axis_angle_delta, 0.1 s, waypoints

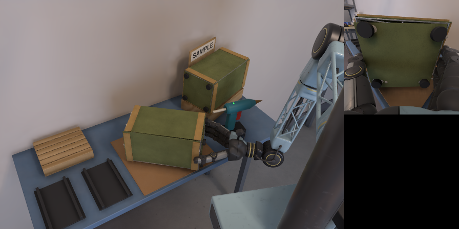R 587 126 89, 37 93 0, 93 -37 0, 152, tips 0 -97 174, 30 94 176, 0 94 176, -30 94 176. Base. Camera -243 426 986, 74 -16 -65, -19 -98 3

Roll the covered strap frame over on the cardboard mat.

position: 0.0 0.0 0.1; rotation: 0.08 0.98 0.16 0.3; thumb: 0.0 1.6 0.6; index: 0.0 -0.9 0.3; middle: 0.0 -0.8 0.3; ring: 0.0 -1.1 0.4
base: -0.1 0.0 0.0
